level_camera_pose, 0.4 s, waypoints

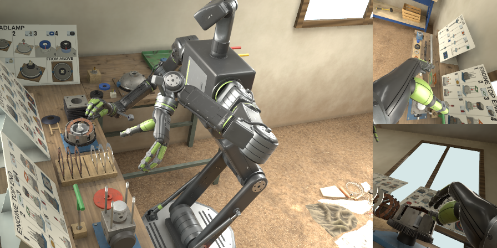R -272 1084 1541, -53 14 -84, -10 -99 -10, 7, tips 15 35 124, 24 57 126, 6 58 126, -10 43 55, -22 42 51. L -44 756 934, -74 61 -29, -55 -29 78, 96, tips 15 12 123, 21 -106 124, 4 -106 125, -13 -107 122, -28 -104 102. Base. Camera 1186, 8 57 82, 99 -14 0
R432771635447514416490401490007t500500500i500500500m500500500r500500500l500500500 L489689483426561471445471578096t500500500i500500500m500500500r500500500l500500500 B500500500

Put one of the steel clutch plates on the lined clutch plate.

R434771638447514416491401490008t500501500i500502500r500497507l500498506 L489689484 B500499500
